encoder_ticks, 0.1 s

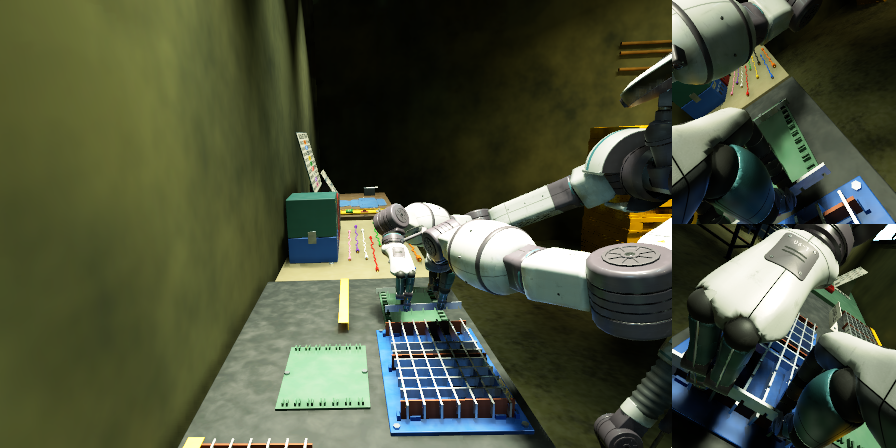R joints 78 35 -52 91 91 -76 -48, 727 -70 85, 0 7 -100, 0 100 7, 0, tips 22 50 153, 25 67 154, 9 55 79. L joints 97 36 -85 105 94 -51 -27, 628 -70 87, 1 -7 -100, 0 100 -7, 0, tips 22 -51 152, 25 -68 155, 9 -56 79. Torso joints 479. Base. Camera 869 1078 558, 3 -98 -20, -100 -3 -4
2932,2450,1458,3078,3086,1180,1500,0,22,50,153,25,67,154,9,55,79,3156,2453,1077,3243,3113,1470,1737,0,22,-51,152,25,-68,155,9,-56,79,479,0,0,2048

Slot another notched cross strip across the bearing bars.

2943,2404,1438,3075,3057,1195,1538,0,27,86,136,32,33,135,9,55,79,3147,2514,1087,3261,3152,1458,1676,0,26,-85,135,32,-32,136,9,-56,79,479,0,0,2048
